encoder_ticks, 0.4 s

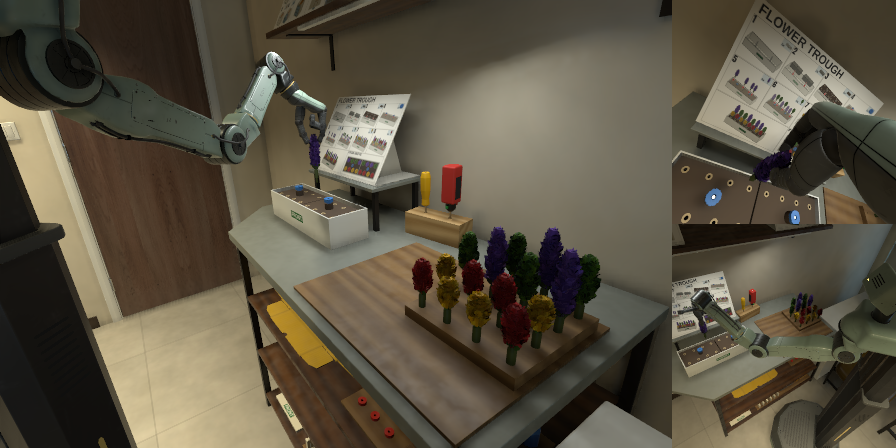R joints 6 59 70 -27 -102 36, 818 -154 293, -1 0 -100, 58 -81 -1, 15, tips 20 32 148, 20 79 150, 8 54 76, -13 51 68. Torso joints 613. Base. Camera -368 -574 446, 89 27 -35, 27 -96 -8
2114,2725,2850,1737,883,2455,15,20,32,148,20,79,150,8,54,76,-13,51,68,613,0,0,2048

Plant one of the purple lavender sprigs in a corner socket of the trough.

2042,2831,2618,1717,974,2562,0,21,43,146,23,67,147,8,54,76,-13,50,68,613,0,0,2048
